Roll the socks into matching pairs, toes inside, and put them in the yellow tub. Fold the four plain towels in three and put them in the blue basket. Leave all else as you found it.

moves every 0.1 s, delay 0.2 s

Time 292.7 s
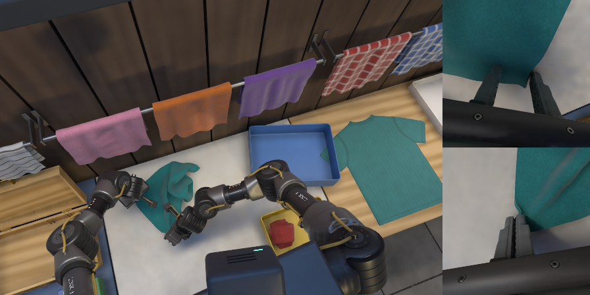C565 R450819306450586492543532584002e542739332 L417822343485598514431500427039e403726283

L499502499500500500497
hold
hold
hold
L499502499499500501494
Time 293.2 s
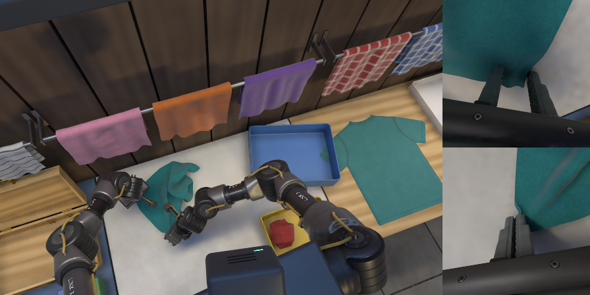C565 R450819306450586492543532584002e542739332 L417822343486598514431501427034e403726283

hold
hold
hold
L499502499500500500493
hold
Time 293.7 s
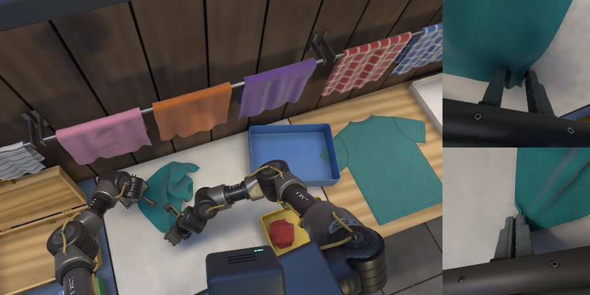C565 R450819305450586492543532584002e542739332 L417822343485598514431500427028e403726283

hold
hold
L499502499499500500497
hold
hold
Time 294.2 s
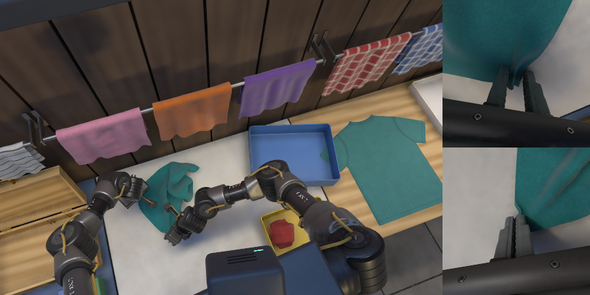C565 R450819306450586492543532584002e542739332 L417822343486598514431501427019e403726283

hold
hold
hold
L499502499500500501495
hold
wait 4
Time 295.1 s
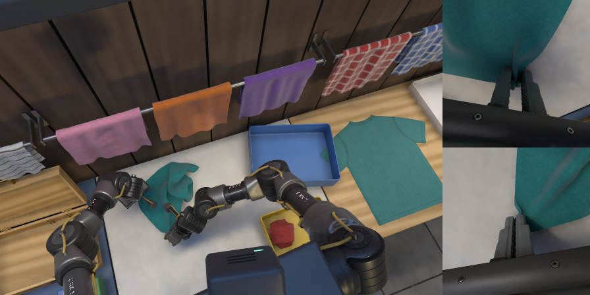C565 R450819306450586492543532584002e542739332 L417822343485598514431500427015e403726283

L499502498499499500492
L499502498499499500492
L499502499500500500497
hold
L499502499500500500494
hold
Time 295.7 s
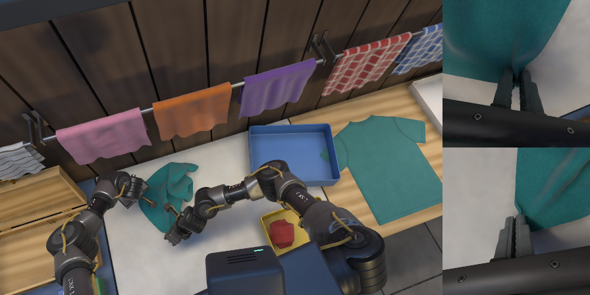C565 R450819306450586492543532584002e542739332 L417822343485598514432500427011e403726283

hold
hold
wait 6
R502498499502501499500 L501499498499499500500
R505495499504501499500 L502495496
R508492498506502499500 L503491494499498500500
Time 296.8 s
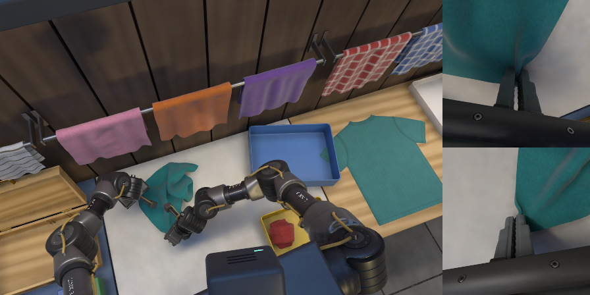C565 R450819306450586493543532584002e542739332 L417822343486598514432501427007e403726283

R510490498508502499500 L504487493499498499500
R512488497510502499500 L506484491498497499500
R513487497510502499500 L506482490498497499500
R514486498510501499500e502497504 L507481490498497498500
R514484499509501498500 L507480490498496498500
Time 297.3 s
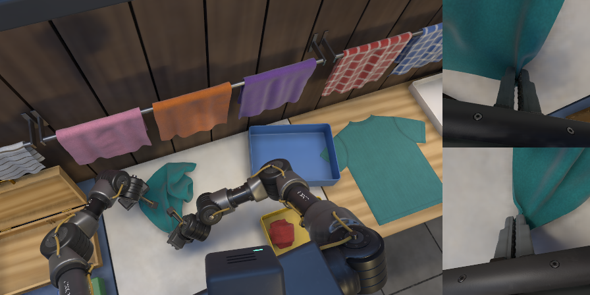C565 R455814304452587505546520587002e544739333 L419817340486598512434500425007e400725282

R514483501508501497500 L507478491498496498500
R514483502506500497500 L507478491498495498500e493489503
R515482504504499496500 L507477491499494498500e492485505
R515479507503497495500 L509476491499493497500e490482505
R517476509502495495500 L510474491500491496500e488479505
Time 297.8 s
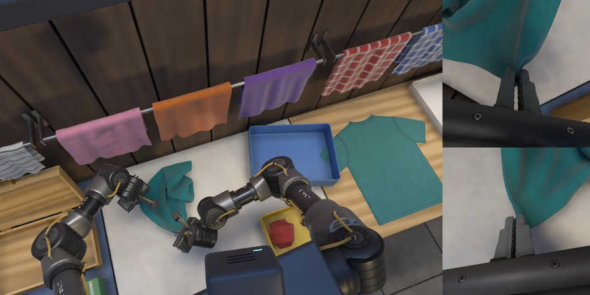C565 R462806305455587517547507588002e546738335 L422806335489599509440500420007e397723281

R518473511502492494500 L511471490500489495500e486475505
R520470512502490493500e487470521 L511469489500487494500e485473505
R521468514502489492500e482454531 L512468489500486494500e486471504
R522467515502489492500e484443535 L512467490500485493500e486469504
R522466515501488492500e489438533 L512466491500485493500e487467504
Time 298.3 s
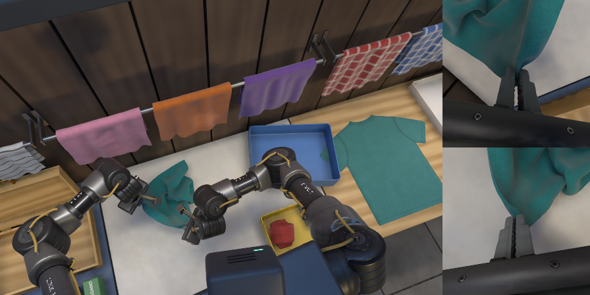C565 R471792309460590515536500593002e545732340 L427792330495600508455505411006e390712284

R522465515501487493500e493435530 L512465493500485493500e488464504
R521465514501487493500e497435526 L512466494500486494500e490463505
R519466514502488494500e499436521 L511467496500487494500e492462505
R517467514502489495500e500436516 L510468499500488495500e495461504
R514469514503490496500e501437511 L508468502501489495500e496460505
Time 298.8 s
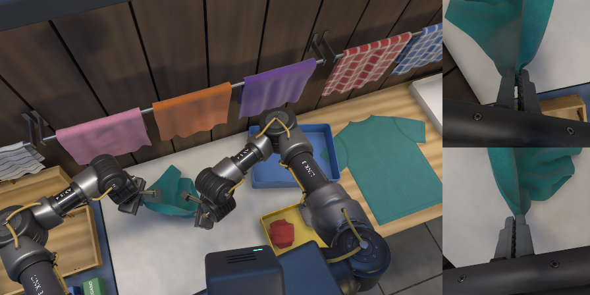C565 R481775317468594511515494599002e541702355 L433775326503600509479509403006e384695286

R512469515504491496500e503446507 L508468503501490496500e498458506
R510467518504491497500e510455506 L508467504502491497500e499461505
R510466520505491497500 L508466505504491498500e500469501
R509465522506491498500 L508465507505490498500e501472500
R507465524507492498500 L508464508506490498500e504466501
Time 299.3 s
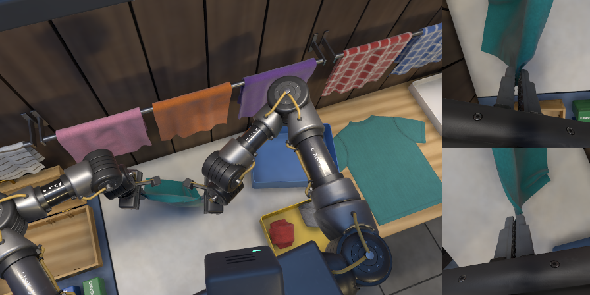C565 R488759325471595512499487599002e542674361 L437759327508599513498513401006e383675288

R506467524507492498500e515458498 L508466507506490499500e504468501
R505466525507492498500e515455496 L508466507507491499500e505472500
R504467525507492498500 L508468507507491499500
R503468524507493499500 L507468507507492498500
R503471523507494499500 L507470507507493498500e505473497
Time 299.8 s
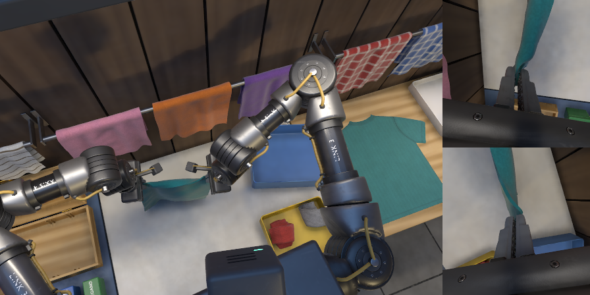C565 R491742337472594519484476596002e551654361 L441742331507597525514523404006e384660288

R503473522507494499500 L506473507507493499500e508469498
R502475520506494499500 L506475506506494499500e508473498
R502478517506495499500 L505479504505494499500
R502483513505497499500 L504483504504495499500
R501487510504498499500 L502487503504497499500
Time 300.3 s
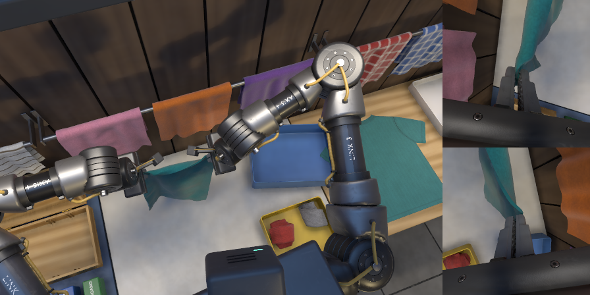C565 R492728348471592526473466590002e560643359 L444728334506593536526533409006e387647287

R500493506502498499500 L501492502
L500497501501499500500
hold
R501500500
hold
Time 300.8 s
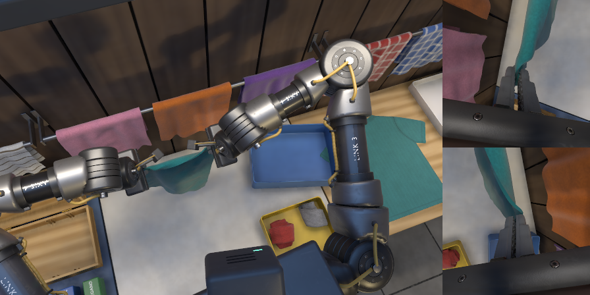C565 R493724351472591529470463588002e562640358 L445724335505591540530537412006e388644287

hold
hold
hold
hold
hold
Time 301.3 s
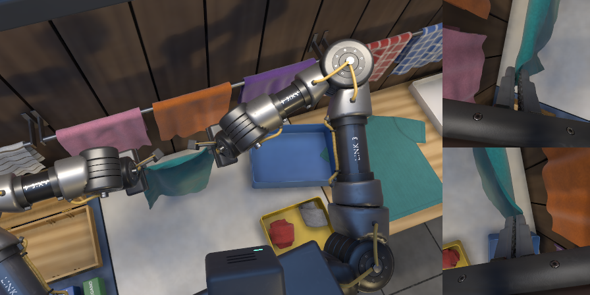C565 R493724351472591529470463588002e562640358 L445724335505591540530537412006e388644287

hold
hold
hold
hold
hold
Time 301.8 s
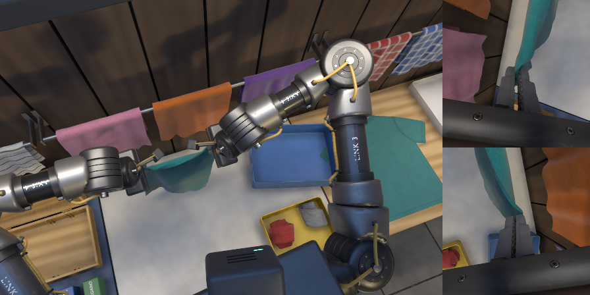C565 R493724351472591529470463588002e562640358 L445724335505592540530537412006e388644287

hold
hold
hold
hold
hold
